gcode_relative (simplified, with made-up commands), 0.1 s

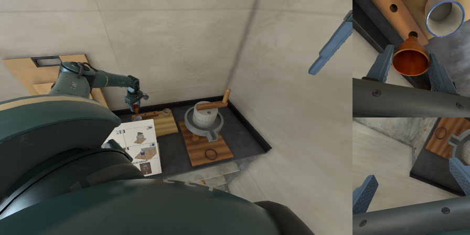R 411 -67 572, 0 0 -100, 0 100 0, 110. L 397 668 125, -3 21 -98, -99 -15 0, 51. Base. Head 39 45. Camera 92 52 654, 55 45 -71, 63 -77 0

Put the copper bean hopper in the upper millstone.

T2 G91 G1 X7.1 Y-20.0 Z16.3 A0.0 B-0.1 C-2.0 S47.8
